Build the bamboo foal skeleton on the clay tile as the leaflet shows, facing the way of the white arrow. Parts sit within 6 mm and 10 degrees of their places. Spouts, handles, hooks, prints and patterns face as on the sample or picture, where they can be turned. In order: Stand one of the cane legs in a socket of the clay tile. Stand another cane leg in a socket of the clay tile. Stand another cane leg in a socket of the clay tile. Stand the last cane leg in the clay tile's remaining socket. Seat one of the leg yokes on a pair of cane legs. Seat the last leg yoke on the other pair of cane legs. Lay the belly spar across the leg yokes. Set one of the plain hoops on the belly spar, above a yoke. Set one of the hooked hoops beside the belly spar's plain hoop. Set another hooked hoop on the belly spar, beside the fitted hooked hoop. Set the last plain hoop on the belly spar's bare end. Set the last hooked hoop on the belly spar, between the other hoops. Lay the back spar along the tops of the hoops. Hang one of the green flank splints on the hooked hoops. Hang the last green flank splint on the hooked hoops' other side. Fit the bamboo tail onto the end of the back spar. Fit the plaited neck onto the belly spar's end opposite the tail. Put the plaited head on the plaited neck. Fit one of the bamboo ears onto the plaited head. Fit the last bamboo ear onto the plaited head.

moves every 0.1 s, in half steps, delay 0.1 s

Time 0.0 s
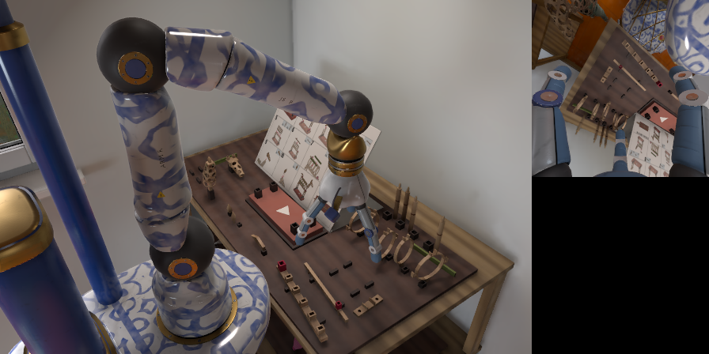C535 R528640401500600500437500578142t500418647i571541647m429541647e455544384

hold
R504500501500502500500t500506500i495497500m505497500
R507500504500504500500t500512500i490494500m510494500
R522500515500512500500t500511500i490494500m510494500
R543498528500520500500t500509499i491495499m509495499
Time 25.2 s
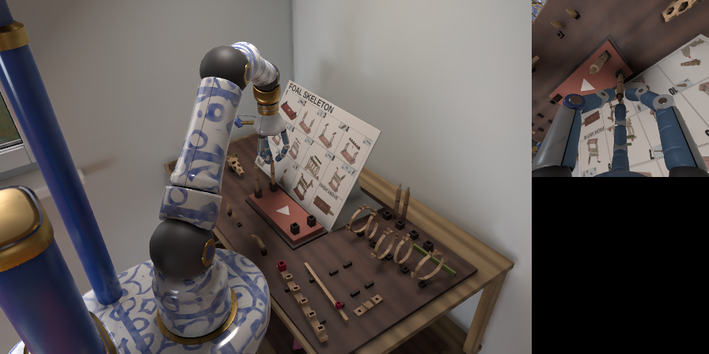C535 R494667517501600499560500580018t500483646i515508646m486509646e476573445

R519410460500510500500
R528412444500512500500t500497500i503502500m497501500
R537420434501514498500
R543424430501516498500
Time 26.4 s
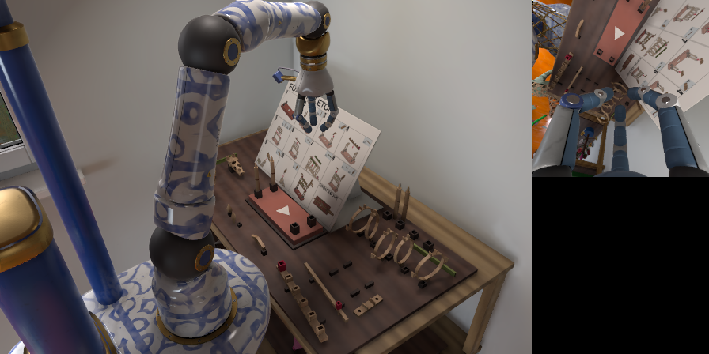C535 R525624480503600502583496555024t500480646i518510646m483510646e475551413

R603500465501524498500
R606504475503522499500
R607518487503522499500
R606532496501522496500
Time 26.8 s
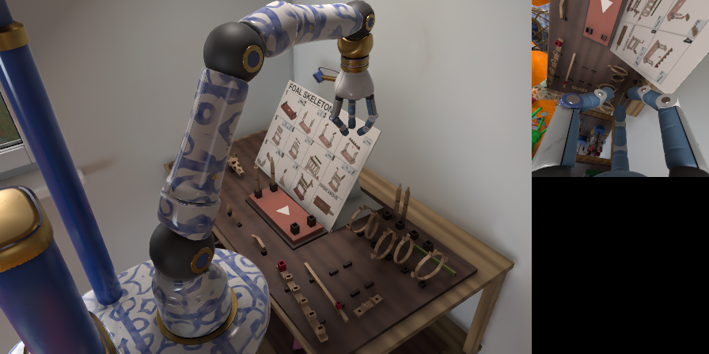C535 R547625473503600502591496540024t500480646i518510646m483510646e484555415

R601546505501520496500
R595556511503518497500
R589566518503516497500
R582572520503516497500
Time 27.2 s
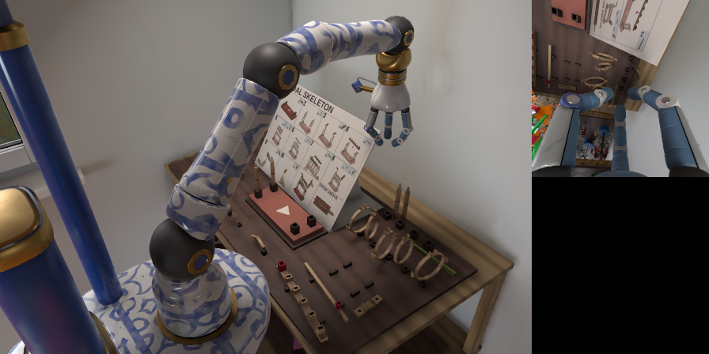C535 R568635474505600503596495526024t500480646i518510646m483510646e498566422

R571580520503516499500
R561584519503512499500
R541590515503508499500
R522588511501504496500
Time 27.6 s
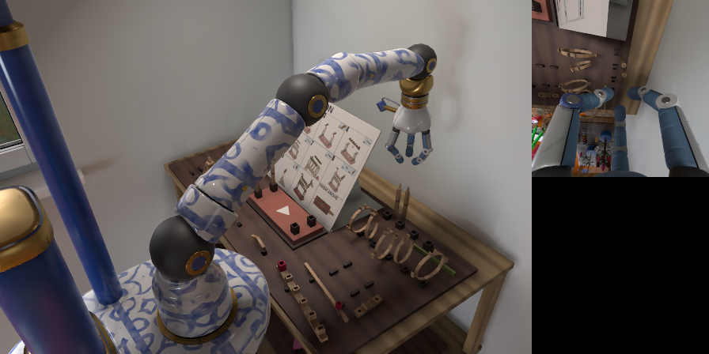C535 R583652477505600503598495516024t500480646i518510646m483510646e511583429

R508574507501502496500
R503558503
R499538502
R498518499500500500500
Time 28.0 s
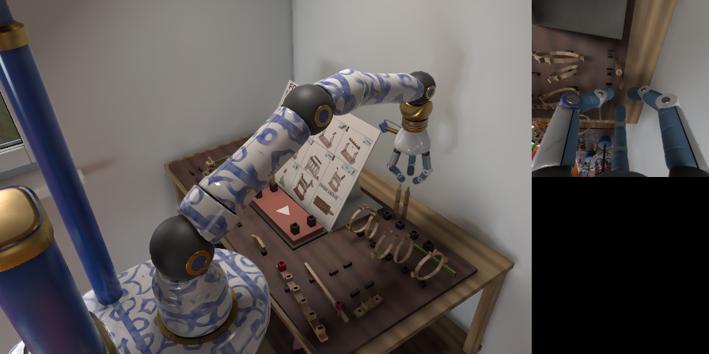C535 R585667478506600504599493515024t500480646i518510646m483510646e514589431

R498506499
R500502500
hold
hold
hold
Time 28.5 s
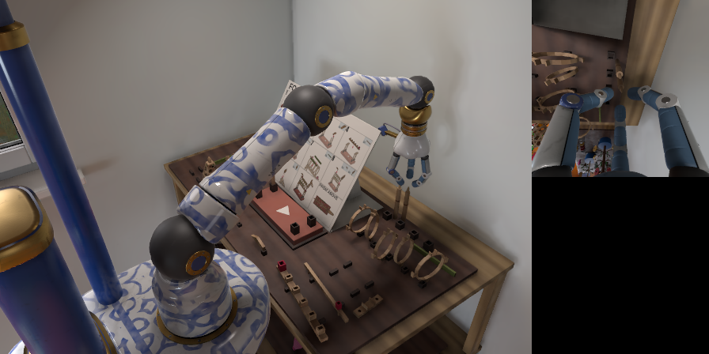C535 R584668478506600504599493515024t500480646i518510646m483510646e514589431

R500508500
R502518501
R504532501
R503544503t500502500i498499500m502499500
R503546503t500504500i496498500m504498500
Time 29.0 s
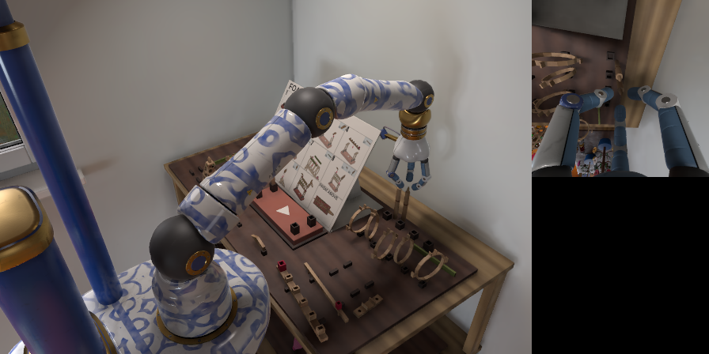C535 R585672479506600504599493515024t500480646i518510646m483510646e515591432

R504542501t500504500
R502528501t500504500i496498500m504498500
R500516500t500504500i496498500m504498500
Rt500504500i496497500m504498500
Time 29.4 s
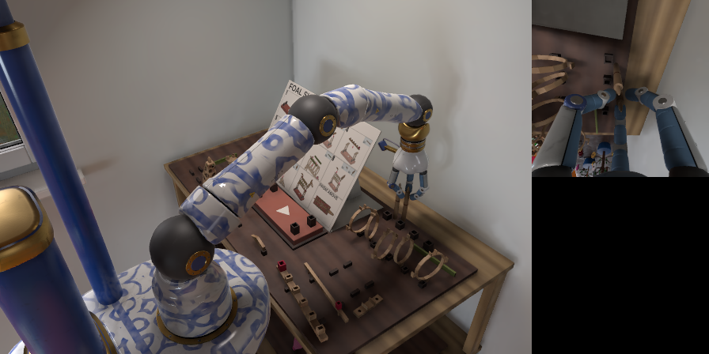C535 R585681479506600504599493515016t500484646i514508646m486508646e516595433

Rt500504500i496497500m504498500
Rt500505500i496497500m504498500
Rt500504498i495497497m506497497
Rt500508495i489493492m512493492
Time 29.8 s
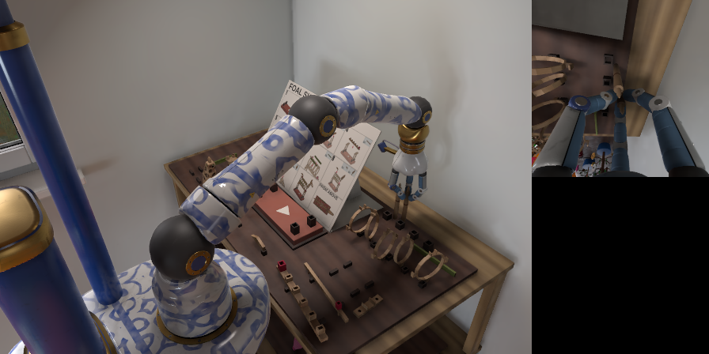C535 R585681479506600504599493515009t500488647i511507647m489506647e516595433

Rt500512492i484491488m516490488
Rt500512493i484491490m515491490
R500494500i485492491
R500486500t500511494m515492491
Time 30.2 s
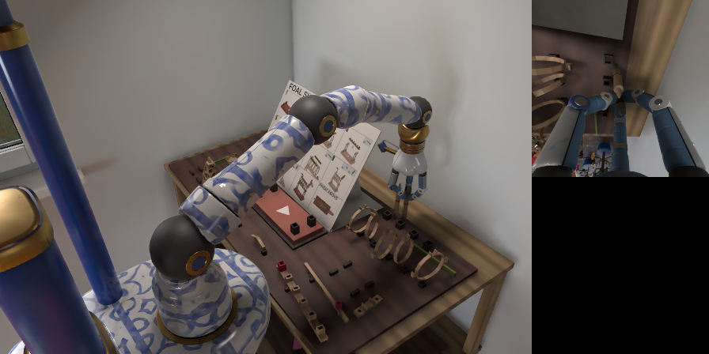C535 R585681479506600504599493515006t500489646i510506646m490505646e516595433

R500466500
R498444499
R499424497
R495408496
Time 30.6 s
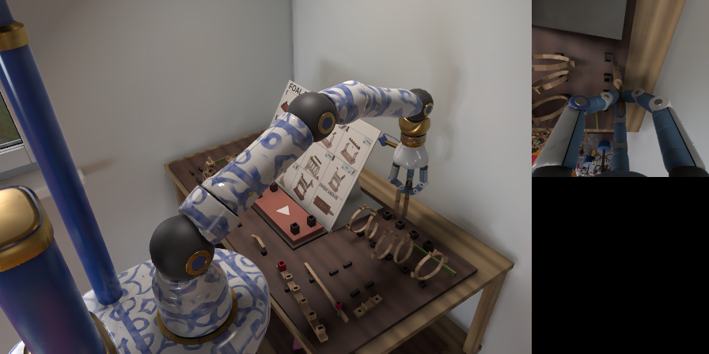C535 R585676479506600504599493515006t500489646i510506646m490505646e515593432

R482400490
R465404485
R443414476499500502500
R422428467
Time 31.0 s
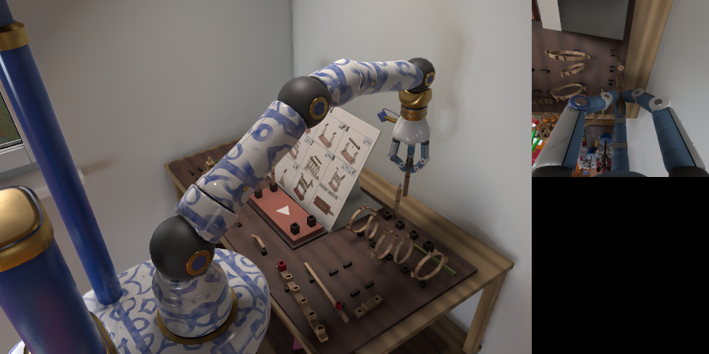C535 R582655477507600504599493515006t500489646i510506646m490505646e510582429

R406450464499502504500e420410467
R394468464
R390488470499500504500
R389498473496500505500
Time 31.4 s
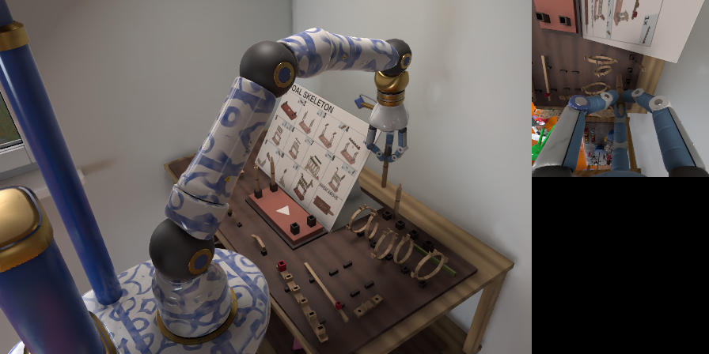C535 R566644471506600504599494514006t500489646i510506646m490505646e494563421

R387506479
R389516486
R392532491499500504500
R396548497
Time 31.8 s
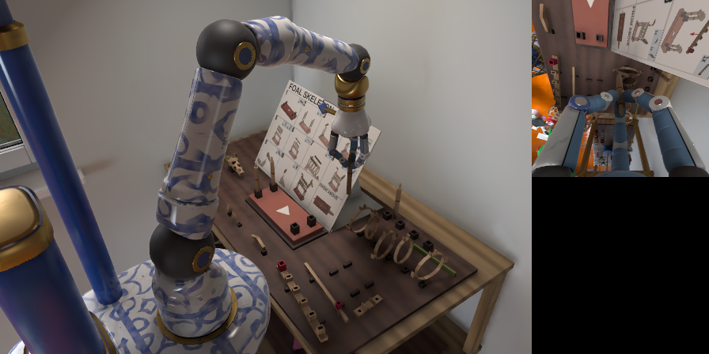C535 R540644466505600503599495514006t500489646i510506646m490505646e479552413

R403562501497500503500
R409568503497500503500
R418566506
R431558507
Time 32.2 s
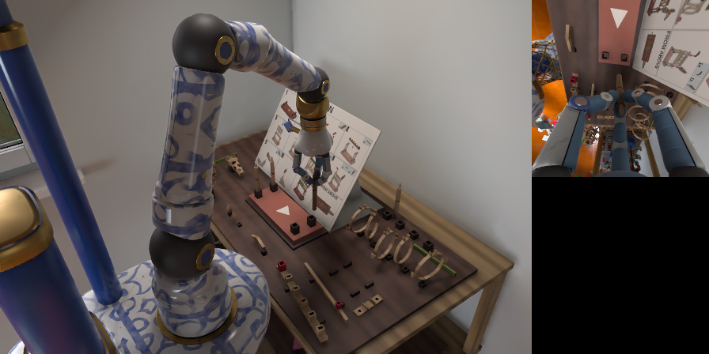C535 R519656466503600501599497515006t500489646i510506646m490505646e473550411

R452540506
R474520502
R491508501
R497502501
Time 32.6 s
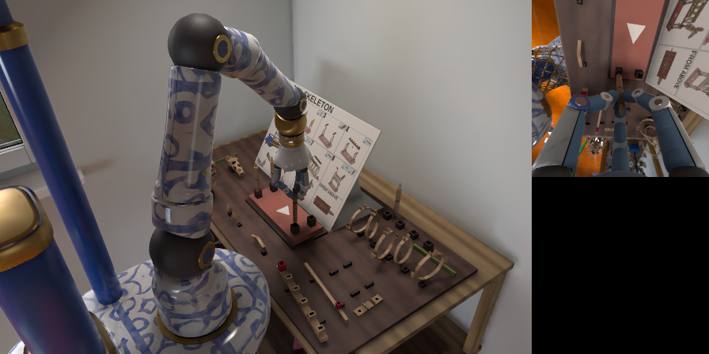C535 R508665467503600501599497515006t500489646i510506646m490505646e471550413

R500500500499500502500
hold
hold
hold
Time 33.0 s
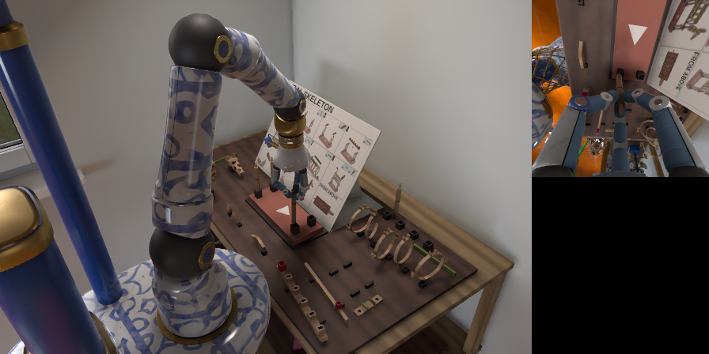C535 R508665467502600501599498515006t500489646i510506646m490505646e471550413

R500500500
R500502500501500498500
R499506502
R499508502499498497500
R500510500499498497500
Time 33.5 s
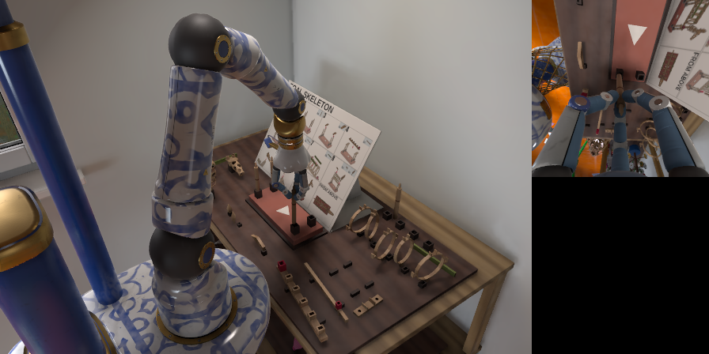C535 R508666467502600501599497515006t500489646i510506646m490505646e471550414

R500510500499500497500
R498510499
R500510500501500498500
R500510500
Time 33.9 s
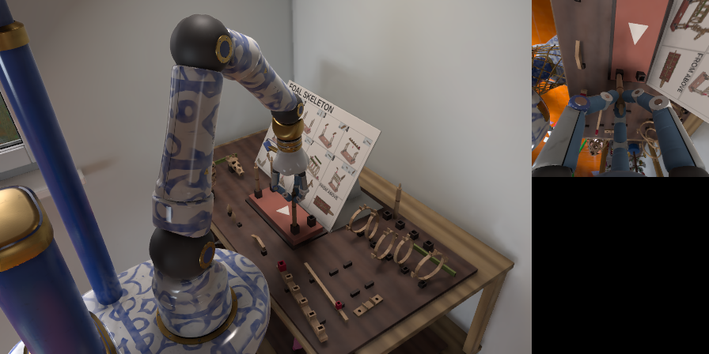C535 R507668467504600500599496515006t500489646i510506646m490505646e471551415

R501512498
R500512500
R500510500
R500510500
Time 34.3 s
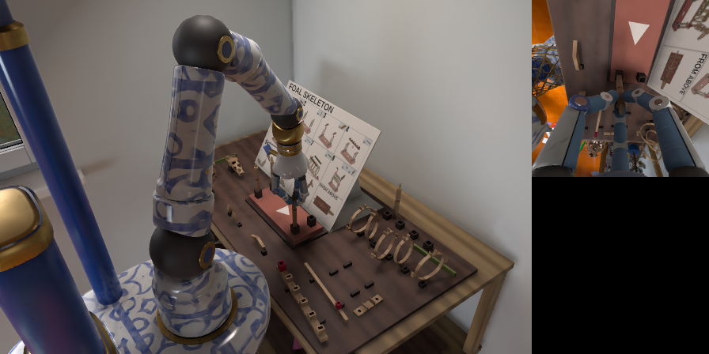C535 R507671467504600500599496515006t500489646i510506646m490505646e472552416

R500510500
R500510500i486493492
R500510500
R500510500
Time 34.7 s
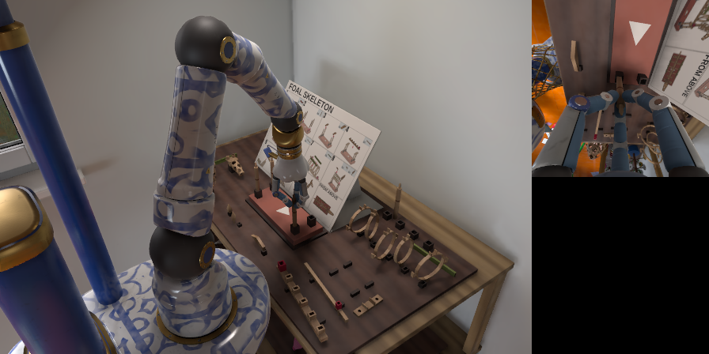C535 R507673467504600500599496515006t500489646i510506646m490505646e472552418

R500508500
R500506500
hold
R500502500
